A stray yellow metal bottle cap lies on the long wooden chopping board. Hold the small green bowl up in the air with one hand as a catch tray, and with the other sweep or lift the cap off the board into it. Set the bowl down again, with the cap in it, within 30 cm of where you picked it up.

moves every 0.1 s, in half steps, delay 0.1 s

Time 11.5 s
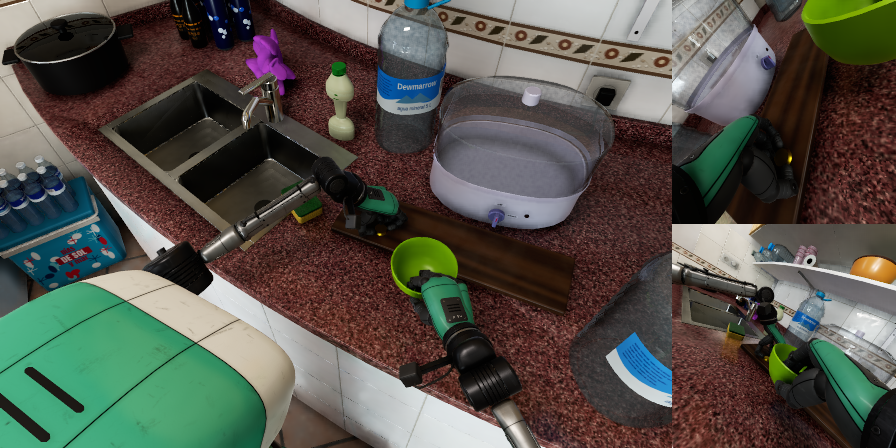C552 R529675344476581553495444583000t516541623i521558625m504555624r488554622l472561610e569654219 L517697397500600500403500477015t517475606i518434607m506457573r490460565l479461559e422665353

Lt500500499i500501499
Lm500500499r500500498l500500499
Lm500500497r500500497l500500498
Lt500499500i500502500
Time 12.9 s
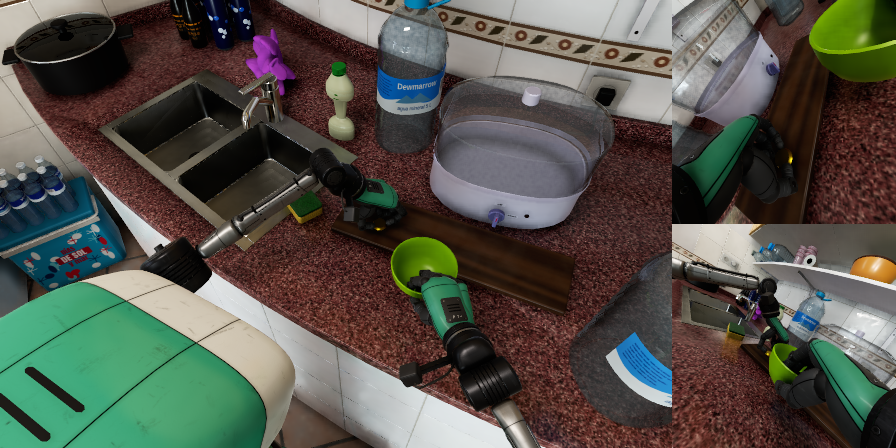C552 R529675345476581553495444583000t516541623i521558625m504555624r488554622l472561610e569654219 L517689396500600500403500476014t517474607i518435608m506456571r490460563l478461557e422664354

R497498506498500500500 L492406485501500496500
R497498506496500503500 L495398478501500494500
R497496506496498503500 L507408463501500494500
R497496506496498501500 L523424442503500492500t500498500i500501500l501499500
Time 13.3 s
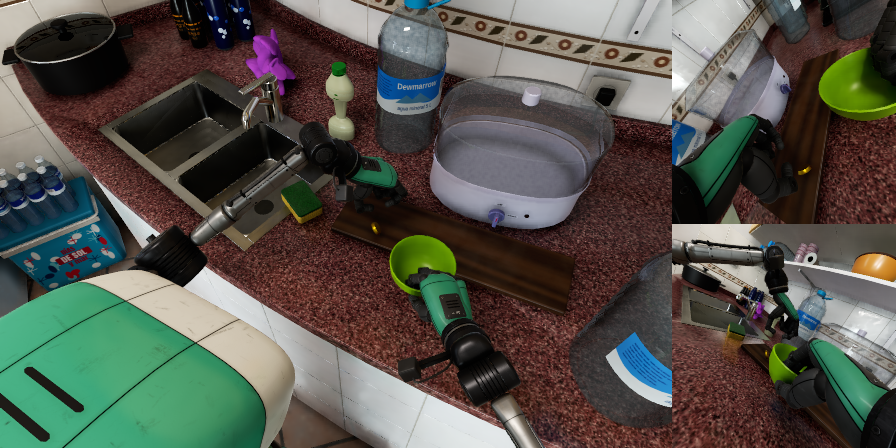C552 R529674346475582552495446584000t516541623i521558625m504555624r488554622l472561610e570652221 L515670393505600501403505476012t517473606i518436607m506456571r490460563l478461557e421658356

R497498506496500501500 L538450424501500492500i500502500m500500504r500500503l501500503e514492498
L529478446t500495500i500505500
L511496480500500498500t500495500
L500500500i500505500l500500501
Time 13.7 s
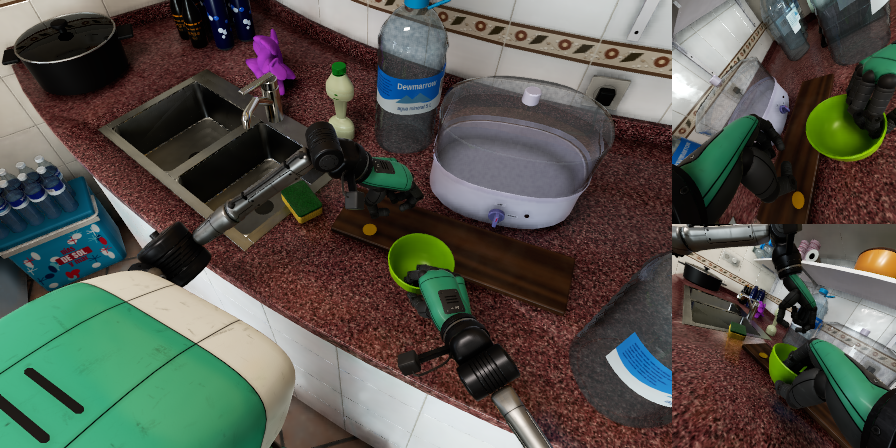C552 R528674347474583550495447585000t516541623i521558625m504555624r488554622l472561610e572647223 L521661381509600502403509476007t517470606i518439608m506457574r490460565l479461559e423656356

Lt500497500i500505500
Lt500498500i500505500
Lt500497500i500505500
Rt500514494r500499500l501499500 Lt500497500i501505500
